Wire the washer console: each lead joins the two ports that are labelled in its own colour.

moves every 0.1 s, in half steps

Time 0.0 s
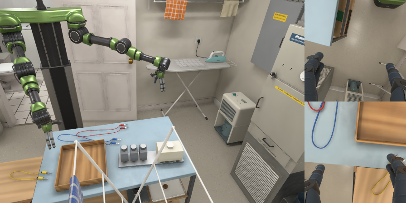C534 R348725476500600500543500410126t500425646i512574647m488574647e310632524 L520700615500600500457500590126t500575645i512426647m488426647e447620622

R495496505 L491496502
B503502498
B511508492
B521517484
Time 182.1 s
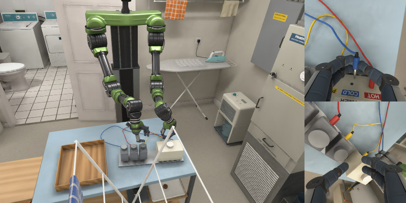C534 R496717476540590518537466586027t500477645i512521647m488521646e436676554 L534740502491600498599509511007t500514645i512489647m488489647e513688588

hold
hold
L500498502
hold
hold
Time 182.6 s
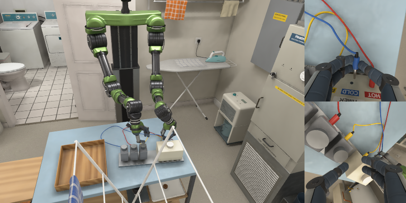C534 R496718476541590518537466586027t500477645i512521647m488521646e436676554 L534741501492600498599508511007t500514645i512489647m488489647e513687587

hold
R498498502
R496498501 L498498502
hold
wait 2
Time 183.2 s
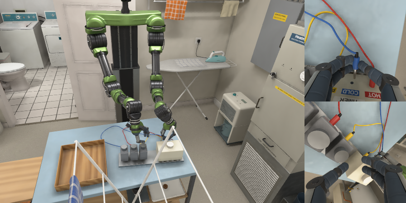C534 R496718476541590518537466586027t500477645i512521647m488521646e436676554 L534741501492600498599508511007t500514645i512489647m488489647e513687587

hold
R497502504 L494502497500498500500
R497504504 L492504490
R497506504 L491506484500498502500
R495506503 L494502480
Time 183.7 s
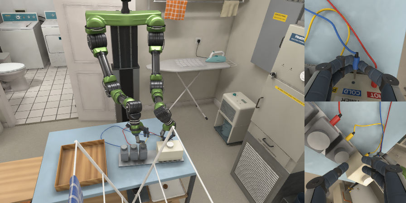C534 R495719476541590518537466586027t500477645i512521647m488521646e436677555 L533742499491600498599509512007t500514645i512489647m488489647e513686585

R495506503 L497500481
R495506503 L501500482
R497504504 L501498484
R497504504 L501498484
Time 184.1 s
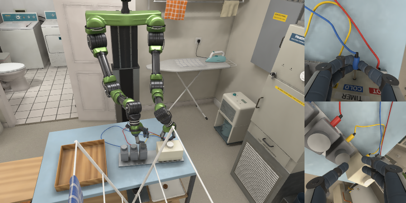C534 R495720476541590518537466586027t500477645i512521647m488521646e435677555 L533742496491600498599509512007t500514645i512489647m488489647e513684582

R497506504 L501498486
R497506504 L501498486
R495506503 L501498486
R495506503 L501498486
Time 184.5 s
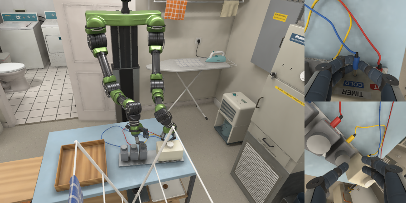C534 R495721476541590518537466586027t500477645i512521647m488521646e435677555 L533742494491600498599509512007t500514645i512489647m488490647e514682580

R495506503 L500498488
R497504504 L500496488
hold
hold
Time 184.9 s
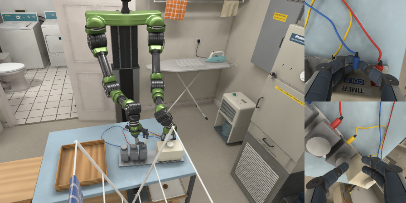C534 R494722476541590518537466586027t500477645i512521647m488521646e435678556 L533742492491600498599509512007t500514645i512489647m488490647e514680577

hold
hold
L500498502
hold
R498500502
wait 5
R500504502 Lt500486494i500511495m500512495
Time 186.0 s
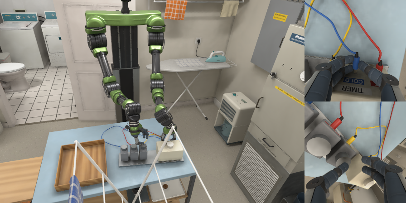C534 R494722476541590518537466586027t500477645i512521647m488521646e434678556 L534742492491600498599509512007t500514645i512489647m488490647e514680578

R499508504 L498498500t500496499i500503499m500504499
R497516506 Lt500501500i500499500m500499500
R497520506 L498498502498500500500t500502500i500498500m500498500
R495524507 L499500508494498499500t500503500i500497500m500497500
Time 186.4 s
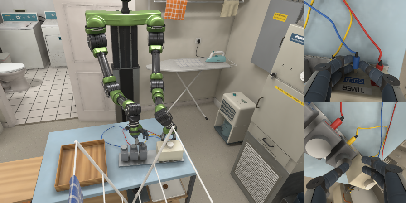C534 R494723476541590517537466586025t500479645i512521647m488521646e434678556 L533742492491600498599509512011t500516646i512487647m488488647e514680577

R494530509 L497502516490498498500t500504500i500495500m500495500
R493534513 L498502522486498497500t500505500i500494500m500494500
R495534515t500495502 L498502522486498497500t500503500i500496500
Rt500492503 L499500516488498498500t500501500
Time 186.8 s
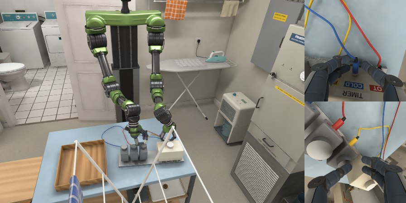C534 R494725476541590516537468587019t500485642i512521647m488521646e434679557 L533742494492599490599509512021t500521646i512483647m488482647e513685583

Rt500490505 Lt500499500
Rt500488505 L499500504i500499500
Rt500486506 Lt500496500i500504500m500506500
Rt500485506 Lt500495500i500506500
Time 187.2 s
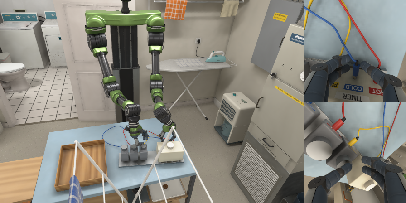C534 R494725476541590515537468587020t500484643i512521647m488521646e434679557 L533742495493599488599509513018t500518646i512483647m488484647e513687586

R495530515t500484506 Lt500495500m500506500
Rt500483506 Lt500495500i500506499m500507499
Rt500482506 Lt500500499i500507499m500507499
Rt500482505 Lt500501500
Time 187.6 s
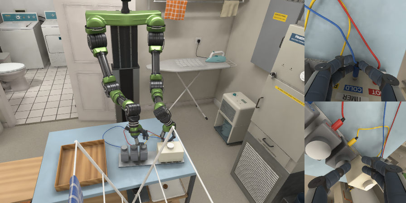C534 R494724476542590515537468587022t500482644i512521647m488521646e434679557 L533742495493599488599509513009t500516646i512488647m488491647e513686586

Rt500481505 Li500506500m500501500
Rt500481505 Li500506500
Rt500480505 Li500507499
Li500508499
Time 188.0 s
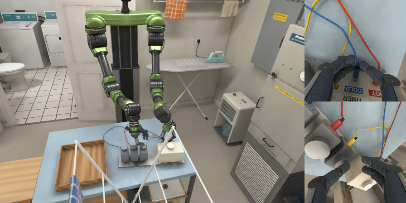C534 R494724476542590514537469588024t500480645i512521647m488521646e434679557 L533742495493599488599509513009t500517646i512491648m488491647e513686586

Rt500480504 Li500508499
Lt500498499i500503498m500501499
Rt500481504 Lt500485493i500513493m500512495
R491540517509500504500 Lt500472485i500523487m500522489
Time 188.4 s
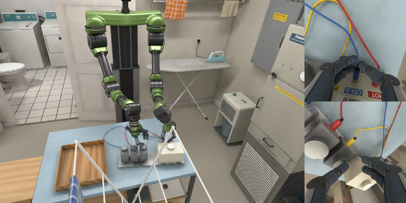C534 R495723475542590514537469588027t500477646i512521647m488521646e434679557 L533742495493599488599509513000t500512644i512497646m488495645e513686586

Rt500482503 Lt500466478i500529482m500527484
Lt500475485i500522487m500520489
Lt500478488i500519489m500517491
Rt500484503 Lt500476485i500521487m500519489
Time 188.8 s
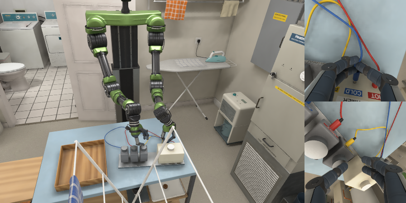C534 R495723475542590514536470588028t500476646i512521647m488521646e434679557 L533742495493599488599509512000t500509642i512499645m488498644e513686586

Rt500485503 Lt500473482i500523485m500522487
hold
Rt500486503
Rt500487503 Lt500475485i500521487m500519489
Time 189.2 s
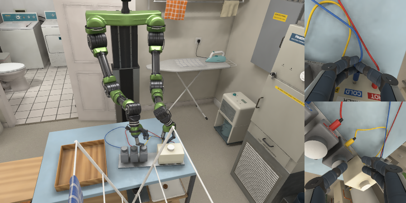C534 R495723475542590513536470588029t500475646i512521647m488521646e434679557 L533742495493599488599509512000t500509642i512500645m488499644e513686585

Rt500488503 Lt500478488i500518489m500516491
Rt500489503 L500500502t500482491i500516492m500514493
L500500498t500485493i500513493m500511495
L500500492t500484492i500514493m500512494
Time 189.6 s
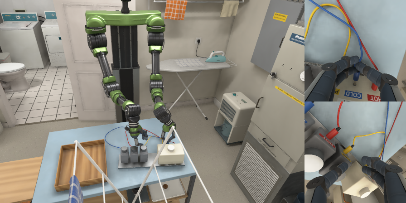C534 R493728478540590516537468587032t500472648i512521647m488521646e433680558 L533742495493599488599509512000t500509642i512499645m488498644e513687586

L500500490t500486493i500513493m500511495
Rt500493501 L500500492
Rt500494501 L501500492t500485493
Rt500495501 L501498492t500484492i500514493m500512494
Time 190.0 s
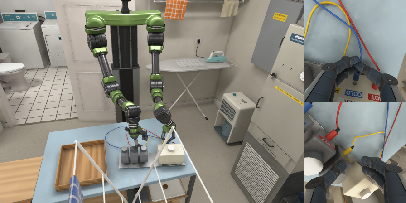C534 R493728478540590517538467586032t500472648i512521647m488521646e434680557 L533742494493599488599509513000t500509642i512499645m488498644e513686584

Rt500496500 L502498490t500483491i500515492
Rt500498500 L502498490m500513493
Rt500499500 L500500490t500482490i500516491
Rt500499500 L500500492t500481490m500514492
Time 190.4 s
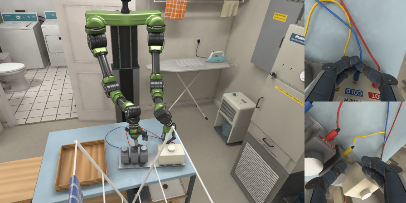C534 R493728477540590517538467586031t500473647i512521647m488521646e434680557 L534742492493599488599509513000t500509642i512500645m488498644e513685583

Rt500500499 L500500492t500482491m500513493
Rt500501499 L501498492t500482490m500514493
Rt500502499 L501498492t500481490
Rt500502500 L501498492t500480489i500517490m500515492
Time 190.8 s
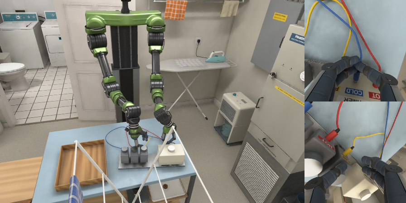C534 R493728477540590518537466586029t500475646i512521647m488521646e434680557 L534742491493599489599509513000t500509642i512499645m488498644e513684582

Rt500503500 L500498492
L500498492t500479488i500518489m500516491
Rt500502500 L500498492i500519489
Lt500478487m500517490
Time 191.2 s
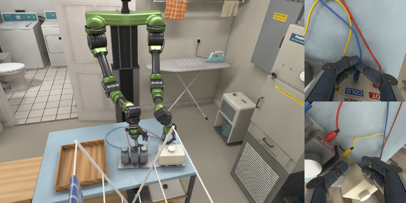C534 R493728478540590518537466586027t500477646i512521647m488521646e434680557 L534742491493599489599509513000t500509642i512500645m488498644e514683581

Lt500477486i500520488m500518490
hold
Lt500476485i500521487m500519489
Lt500475485
Lt500475484i500522486m500520488
Lt500474484
Lt500474483i500523486
Lt500473482i500523485m500521487
Li500524485
R500500500
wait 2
R500500502
hold
L501498494
L501498492
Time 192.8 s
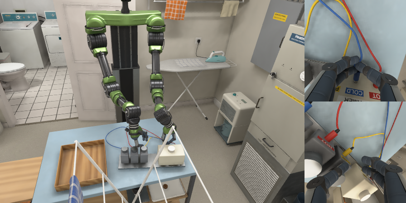C534 R494729477540590518537466586026t500478646i512521647m488521646e434679557 L534742491493599489599509513000t500508642i512500645m488499644e513683581

L501498494
L500496498
R498496500 L500496502
R498490500 L499496504
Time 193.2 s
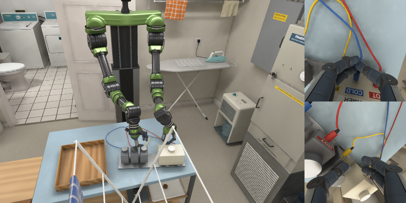C534 R494729477540590518537466586026t500478646i512521647m488521646e434679557 L534742490493599488599509513000t500508642i512500645m488499644e514683581

R500480500 L499498504t500476485i500519487m500518489
R500470500 Lt500490495i500504496m500504497
R500466502 Lt500507502i500486501m500487502
R500470502 Lt500514503i500479502m500481503
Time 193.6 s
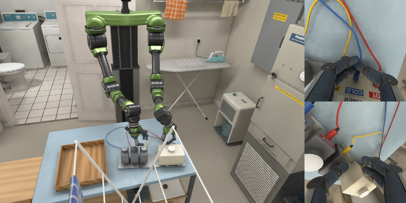C534 R494725477540590518537466586026t500478646i512521647m488521646e434679557 L534742490493599488599509513000t500508642i512498644m488497644e513684582

R500478502 L497498504t500517504i500477502m500479503
Lt500516503i500484502
L497496504t500507502i500494501m500494501
L499490504t500500501i500498501m500499500
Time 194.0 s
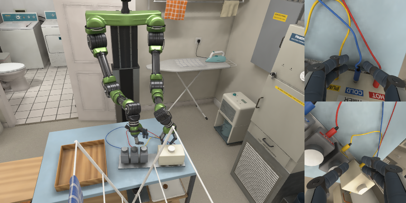C534 R494722477540590518537466586026t500478646i512521647m488521646e434679556 L534742491493599488599509513031t500526646i512478646m488477647e513684582

L500482512t500497500m500502500
L500470522t500497499
L498462534i500501500
L495458546
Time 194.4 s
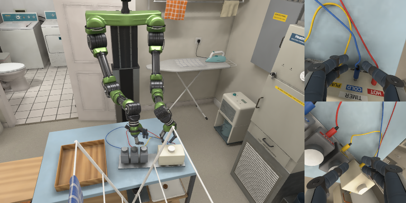C534 R494722477540590518537466586026t500478646i512521647m488521646e434679556 L534739493493599488599509513027t500522646i512478647m488479647e513686584

L495464548
L494474544
L496484532
L497490518
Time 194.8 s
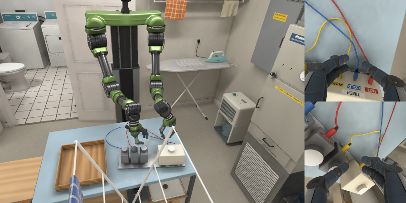C534 R494722477540590518537466586026t500478646i512521647m488521646e434679556 L533734500493599488599509513026t500522645i512478647m488479647e513689590

hold
hold
hold
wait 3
R499496504
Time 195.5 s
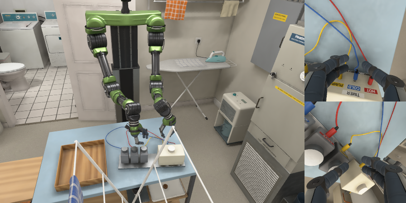C534 R494722477540590518537466586026t500478646i512521647m488521646e434679556 L533733501493599488599509513026t500522645i512478647m488479647e513690591

hold
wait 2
R498498502500498500500t500496500i500504500m500504500
R498496500498496502500t500488500i500512500m500512500
R498492498495492503500t500480500i500520500m500520500
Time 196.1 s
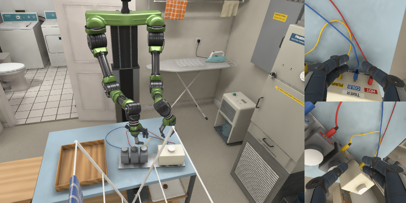C534 R494722477540590518537466587033t500474646i512525647m488524646e434679556 L533733501493599488599509513026t500522645i512478647m488479647e513690591

R501490496493488505500t500475500i500526500m500526500
R501488494491486506500t500475500i500525500m500526500
R500488492489484506500
R498488489488482508500t500491499
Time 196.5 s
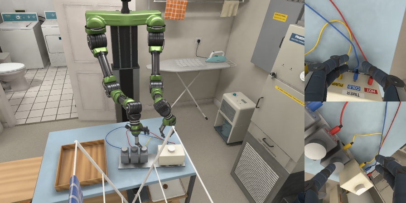C534 R494721476536592517531471590089t500446646i512552647m488552647e435678556 L533733501493599488599509513026t500522645i512478647m488479647e513690591

R498490487486480508500
R499494485486480508500
R497496485487480506500t500499500
R497496483487482506500
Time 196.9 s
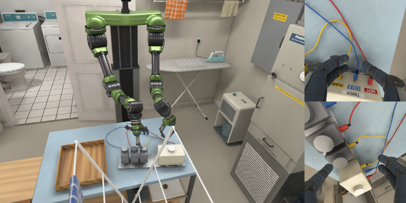C534 R494720473530594514522479595095t500443645i512555647m488556647e436677556 L533733501493599488599509513026t500522645i512478647m488479647e513690591

R497496483487482506500
R497498483487482506500
R497498485487480506500
R497500485487480504500
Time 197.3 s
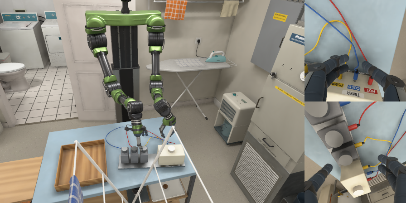C534 R493720470526596510512486598096t500443646i512555647m488556647e436677555 L533733501493599488599509513026t500522645i512478647m488479647e513690591

R497500485485480503500
R498502487485482503500
R498504487485482503500
R500504488487482504500
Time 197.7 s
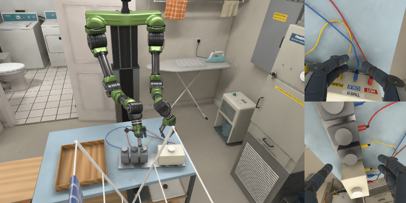C534 R493720467523597505502494600096t500443646i512555647m488556647e436677556 L533733501493599488599509513026t500522645i512478647m488479647e513690591

R500506490489484502500
R501512492
R501522496496494499500
R502538500
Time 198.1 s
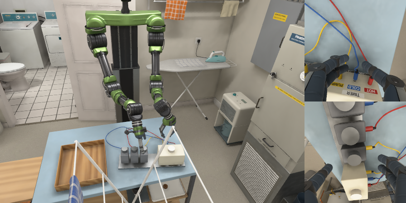C534 R493722466522597502495499600096t500443646i512555647m488556647e435678556 L533733501493599488599509513026t500522645i512478647m488479647e513690591

R502550500498498500500
R504558503498498500500 L500498500
R504556501 L501498496502500500500
R504550503498498500500 L502500488504502501500
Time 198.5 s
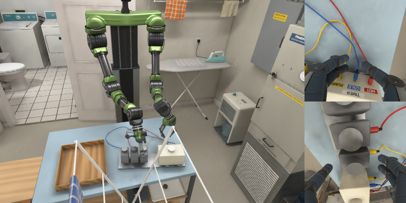C534 R494731465522597502494499600096t500443646i512555647m488556647e435678556 L533733500493599488599509513026t500522645i512478647m488479647e513690590

R504542503 L503500482
R502532502 L507500475506504501500
R502524502t500504500i500497500m500496500 L508500471506504501500
Rt500505500i500496500m500495500 L508500469506504501500
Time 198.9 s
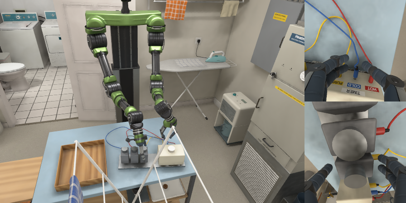C534 R495737465522597502493500600095t500443646i512555647m488556647e436678556 L534734497492599492599509511026t500522645i512478647m488479647e514686585

R500506502 L508500467506504501500
Rt500505500i500496500m500495500 L508500467506504501500
Rt500505500i500496500m500495500 L508500467508504501500
Rt500505500i500496500m500495500 L506498471506504499500
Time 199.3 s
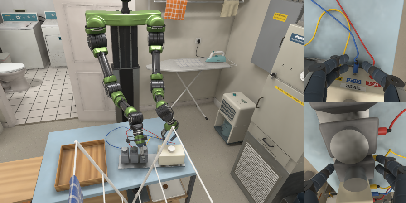C534 R495738465522597502493500600083t500449646i512550647m488549647e436678556 L535734491491599496599510509026t500522645i512478647m488479647e515681578

Rt500505500i500496500m500495500 L505498474506504499500
Rt500505500i500495500m500495500 L504498480
Rt500505500m500495500 L503498486502502500500
Rt500505500i500495500m500495500
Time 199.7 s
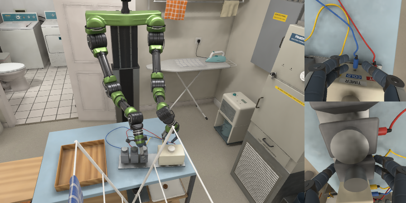C534 R495738465522597502493500600073t500455646i512545647m488544647e436678556 L536734487491600499599509508026t500522645i512478647m488479647e515676573

Rt500505500i500495500m500495500
Rt500505500i500495500m500495500 L500498502
Rt500499500i500495500m500501500
Rt500501500i500499500m500499500
Rt500516498i500489499m500488499
Rt500531492i500478496m500476496 L500502502498500500500
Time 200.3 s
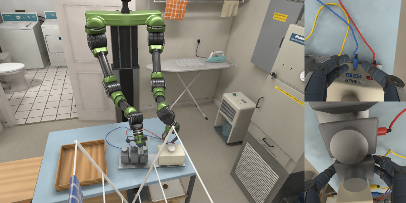C534 R495738465522597502493500600066t500458646i512541647m488541647e436678556 L536734487491600499599509508026t500522645i512478647m488479647e515676573

Rt500541486i500469493m500468493 L500510502494500499500
L498520500488500498500
Rt500540486i500467492m500467492 L498528500484500499500
L498530502484500499500
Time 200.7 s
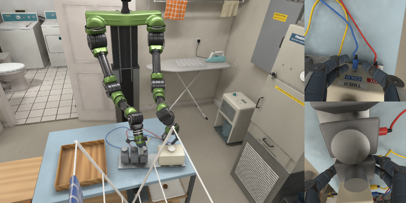C534 R495738465522597502493500600063t500460645i512540647m488541647e436678556 L536737486491599494599509507026t500522645i512478647m488479647e515678575

L498528502
L497524504
L498518502
hold
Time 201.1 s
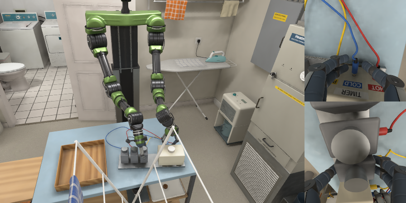C534 R495738465522597502493500600063t500460645i512540647m488540647e436678556 L536742486492599490599509507026t500522645i512478647m488479647e515680577

L497506504
hold
hold
Lt500495500i500506500m500505500
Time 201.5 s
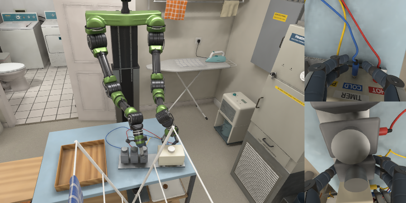C534 R495738465522597502493500600063t500460645i512540647m488540647e436678556 L536743486492599490599509507026t500522645i512479647m488479647e515680577

hold
Li500506500m500505500
Lt500495500i500506500m500505500
Lt500495500i500506500m500505500
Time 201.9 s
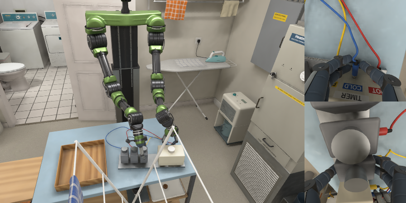C534 R495738465522597502494500600063t500460645i512540647m488540647e436678556 L536743486492599490599509507014t500517645i512486647m488485647e515680577

Li500506500m500505500
Lt500501500i500506500m500505500
Li500507499m500501500
Li500508499
Li500508499
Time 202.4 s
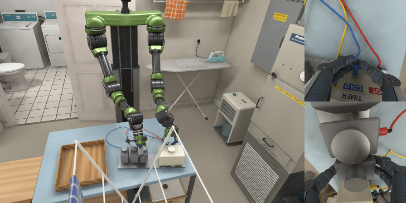C534 R495738465522597502494500600063t500460645i512540647m488540647e436678556 L536743486492599490599509507011t500518646i512491648m488488647e515680577

Li500508499
Lt500492498i500507497m500506498
Lt500478490i500518491m500517493
Lt500467480i500527483m500526486
